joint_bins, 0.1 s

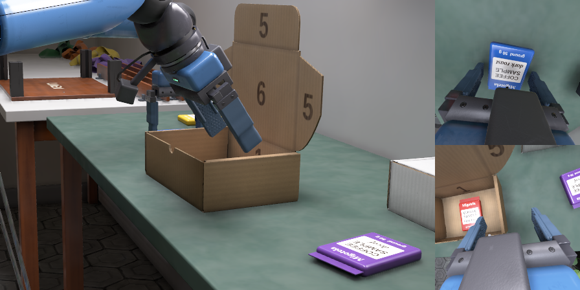R joints -22 -23 122 -11 -66 21, 403 -129 118, 57 4 -82, 5 -100 -1, 94. L joints 20 17 70 0 -87 70, 507 373 24, 0 -1 -100, 100 0 0, 94. Torso joints 753. Base. Camera 9 -995 300, 39 90 -21, 92 -39 2

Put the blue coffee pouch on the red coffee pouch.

128 128 128 128 128 128 255 128 128 126 128 129 128 254 128 128 128 128
